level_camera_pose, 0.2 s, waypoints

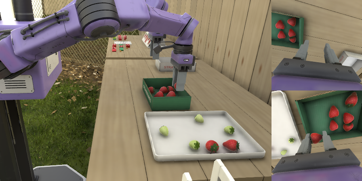R 166 279 746, -1 100 -1, -13 1 99, 37. L 93 222 985, 0 100 0, -13 0 99, 50. Camera 364, 1 38 93, 100 -3 0
R541570436499600499487501599037 L523555496500600500487500599050

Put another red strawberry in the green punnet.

R544570441500600500487500599036
